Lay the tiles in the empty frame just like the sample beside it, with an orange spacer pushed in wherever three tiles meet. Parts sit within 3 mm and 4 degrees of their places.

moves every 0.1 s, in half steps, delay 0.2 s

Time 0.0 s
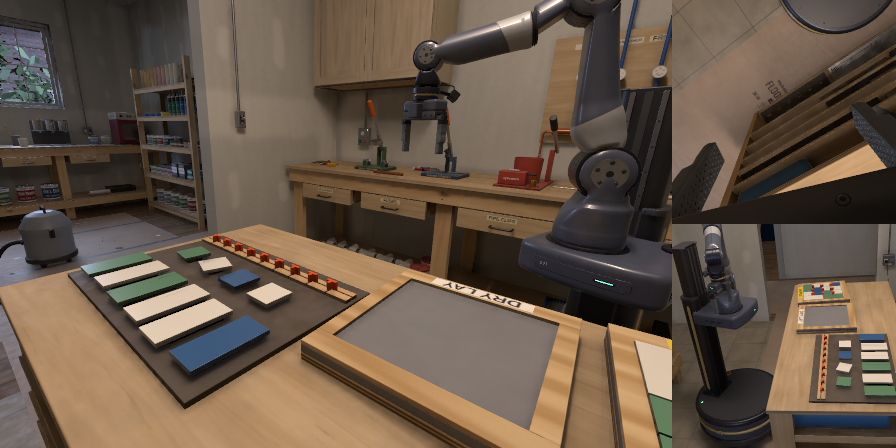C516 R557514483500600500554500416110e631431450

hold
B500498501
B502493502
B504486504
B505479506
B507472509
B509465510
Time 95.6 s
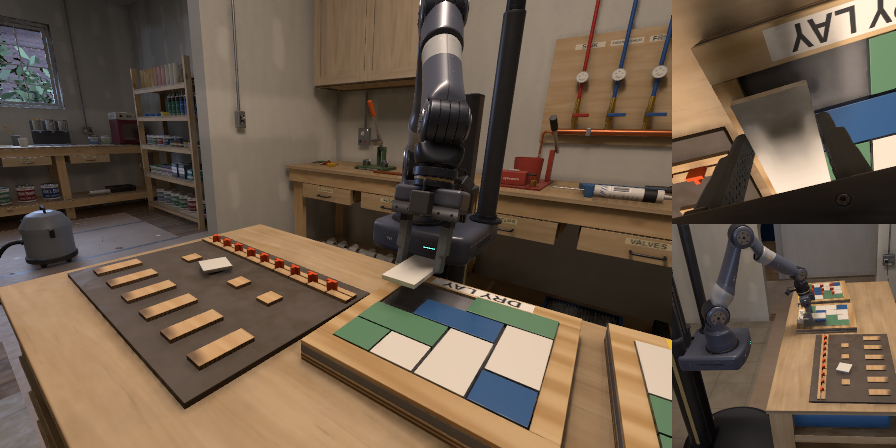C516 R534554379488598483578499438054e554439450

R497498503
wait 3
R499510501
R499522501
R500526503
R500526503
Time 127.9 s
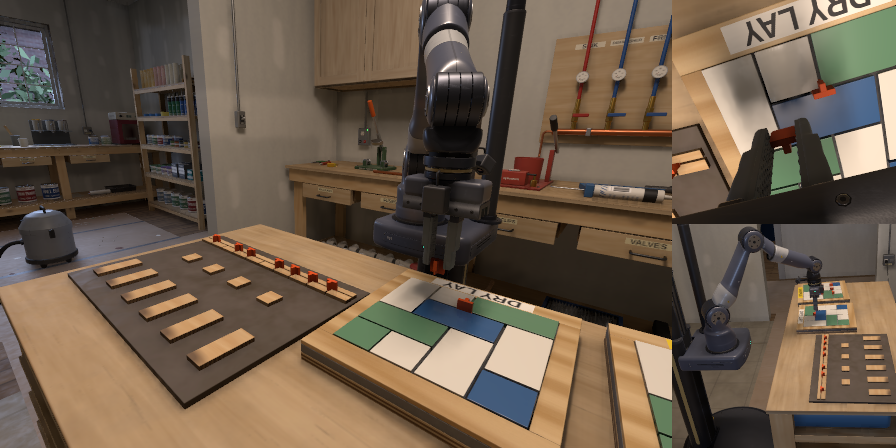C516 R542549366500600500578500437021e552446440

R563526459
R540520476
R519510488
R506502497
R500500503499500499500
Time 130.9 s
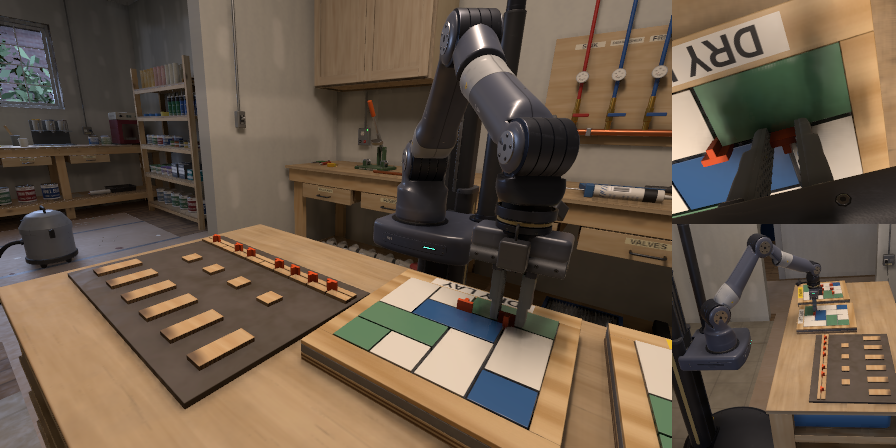C516 R560563354501600500578499438021e561458425

R500500503500500500509
hold
hold
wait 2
R499482501
R497466503
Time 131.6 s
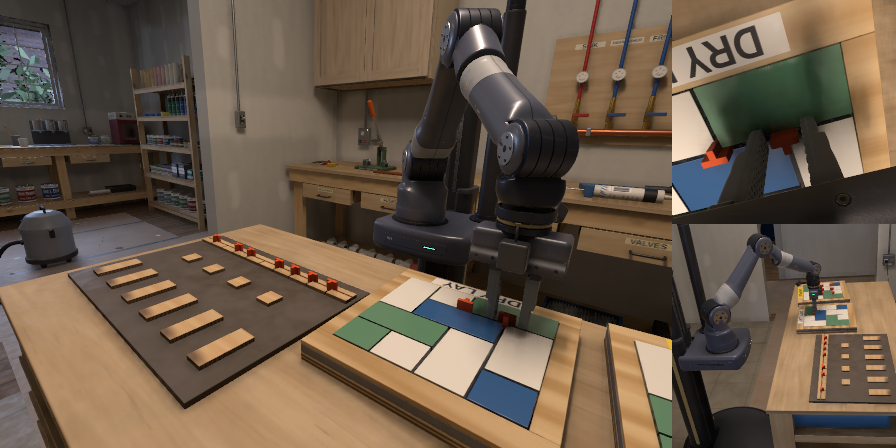C516 R560563354501600500578499438030e561458425

R487452510
R471444522
R441450542
R412460561
R396476571
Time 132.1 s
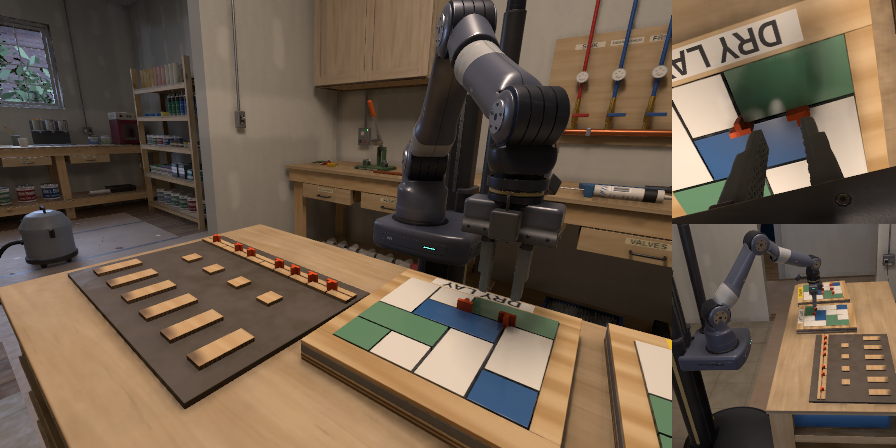C516 R555553357501600499578499438030e560453430

R391490574500502500500
R391498574
R391500574501502501500
R393500574
R391498574500502500500
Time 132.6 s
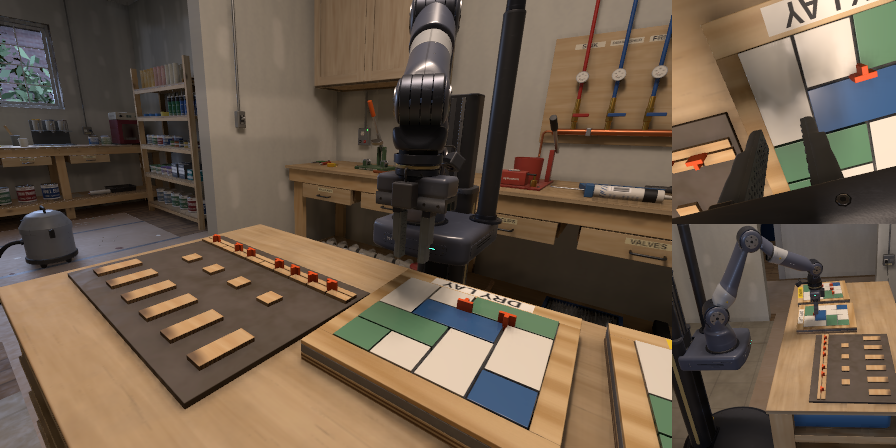C516 R527549376501600499578499437030e548444443

R392498572
R391500574501502501500
R391506574500502503500
R395512572500502503500
R401520567501502501500
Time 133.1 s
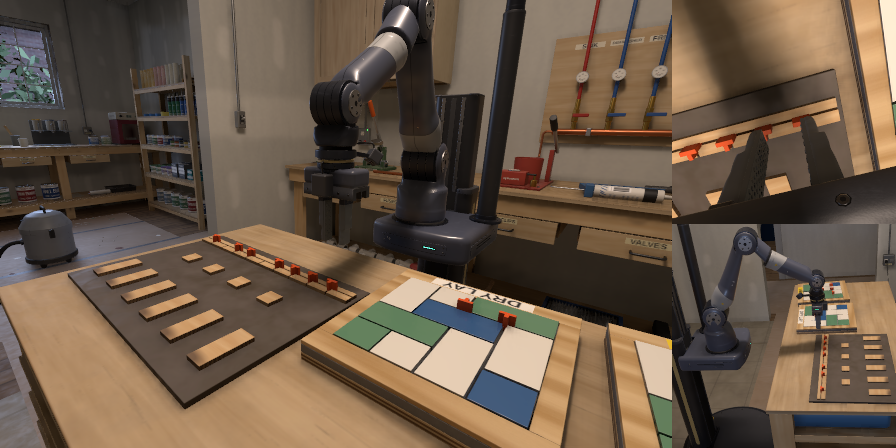C516 R497549396501600499576499436030e537442453

R414526557
R435526545
R460522530
R481512512
hold
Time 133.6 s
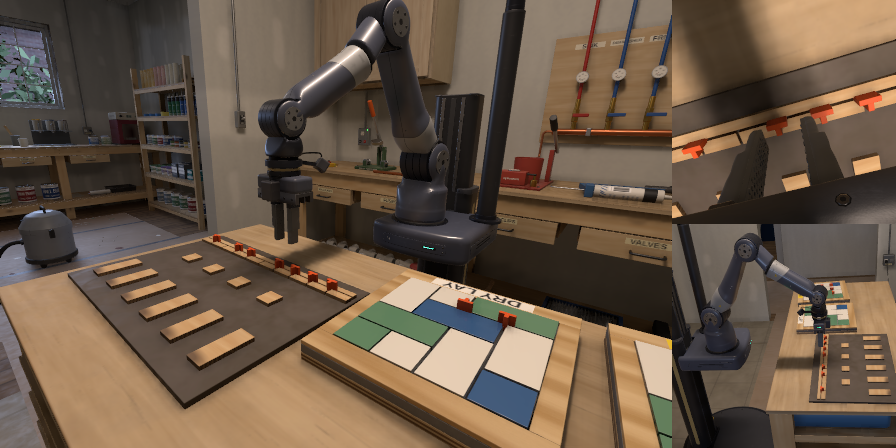C516 R474555411501600499576499435030e524445457

R501500501
R501500501
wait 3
R503498500
hold
hold
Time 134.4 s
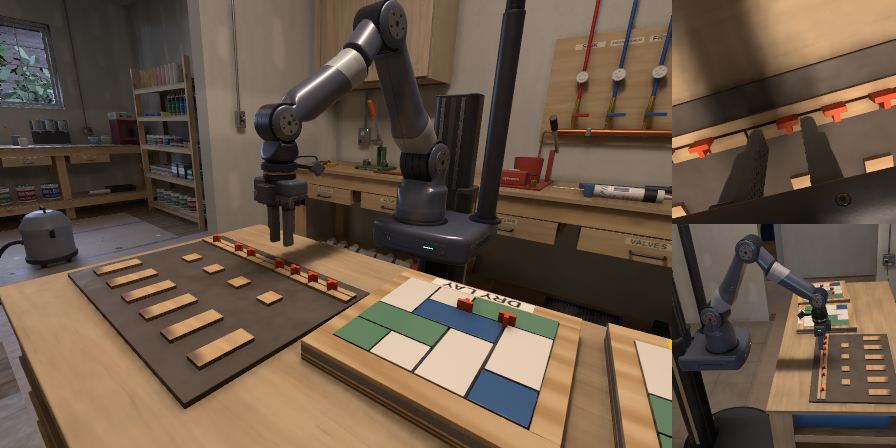C516 R472556412500600500576499435030e522446457

hold
R496512496
R493524493
R494530494
R497530497
R500528500500502500500
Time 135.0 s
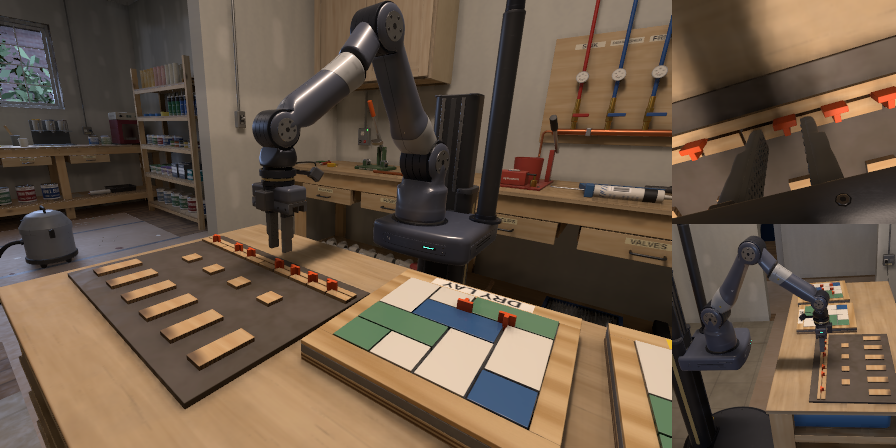C516 R471560411500600500576499435030e521447455

R501524501
R500518503
R500510503
hold
hold
